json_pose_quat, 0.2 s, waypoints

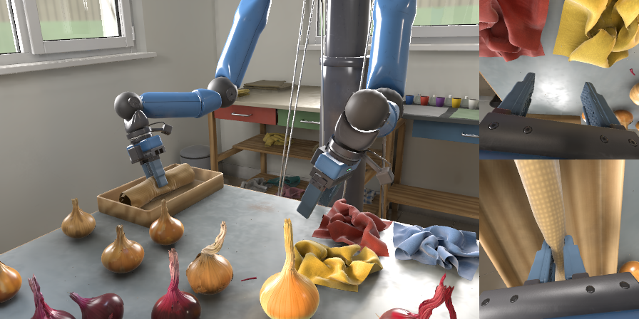R 554 -238 45, -2 37 -93, -4 93 38, 18. L 550 231 95, 4 -42 -91, 100 -4 6, 70. Base. Camera 1262 589 452, -75 -58 -31, -60 80 -3
{"right": {"position": [0.554, -0.238, 0.045], "rotation": [0.006, 0.024, -0.981, -0.191], "gripper": 0.018}, "left": {"position": [0.550, 0.231, 0.095], "rotation": [0.169, 0.708, 0.672, -0.134], "gripper": 0.070}, "base": [0.000, 0.000, 0.000]}

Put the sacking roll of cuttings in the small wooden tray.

{"right": {"position": [0.554, -0.245, 0.044], "rotation": [0.006, 0.024, -0.983, -0.182], "gripper": 0.012}, "left": {"position": [0.550, 0.232, 0.095]}}
